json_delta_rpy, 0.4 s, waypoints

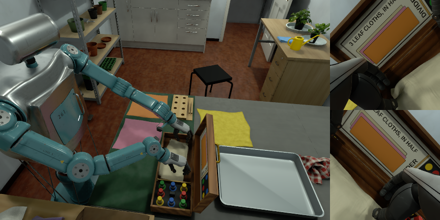R 664 -79 63, 11 0 -99, 99 1 11, 30, tips 15 25 125, 21 69 125, 4 71 126. L 667 117 66, 8 0 -100, -100 0 -8, 32, tips 15 -23 124, 21 -71 126, 4 -71 125. Base. Camera 668 -634 927, -10 75 -66, 99 13 0

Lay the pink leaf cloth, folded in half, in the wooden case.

{"right": {"position": {"x": -64.3, "y": 7.3, "z": 71.2}, "rotation": {"roll": 0.0, "pitch": 6.4, "yaw": 0.0}, "grip": 0.30, "thumb": {"thumb_x": 0.0, "thumb_y": 0.8, "thumb_z": 0.0}, "index": {"index_x": 0.0, "index_y": -0.1, "index_z": 0.0}, "middle": {"middle_x": 0.0, "middle_y": -2.3, "middle_z": -0.2}}, "left": {"position": {"x": -69.4, "y": 7.3, "z": 68.9}, "rotation": {"roll": -0.1, "pitch": 4.4, "yaw": 0.1}, "thumb": {"thumb_x": -0.1, "thumb_y": -0.1, "thumb_z": 0.0}, "index": {"index_x": 0.0, "index_y": -0.7, "index_z": -0.5}, "middle": {"middle_x": 0.2, "middle_y": -0.3, "middle_z": -0.1}}, "base": {"forward": -0.1, "left": -0.1, "turn_left": 0.0}}
